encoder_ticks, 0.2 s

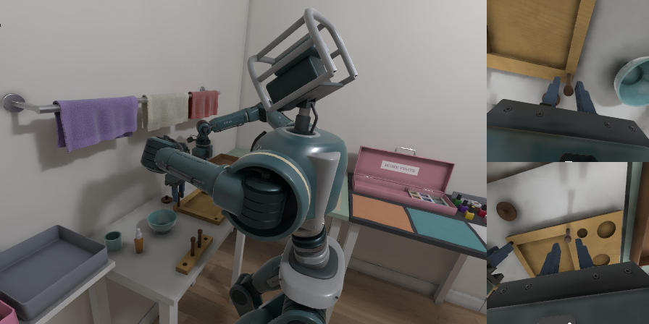R joints 110 49 -123 95 -77 71 -140, 487 -279 121, 0 1 -100, 1 -100 -1, 30. L joints 92 -10 -111 59 -76 72 -114, 487 -100 64, 0 -2 -100, 0 100 -2, 30. Torso joints 359. Base. Camera -52 633 586, 32 -88 -36, -92 -38 10
3305,2604,644,3132,1167,2859,454,30,3095,1938,782,2718,1180,2866,753,30,359,0,0,2048

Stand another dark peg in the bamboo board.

3308,2605,645,3133,1168,2862,455,30,3128,1947,795,2736,1198,2887,756,30,357,0,0,2048
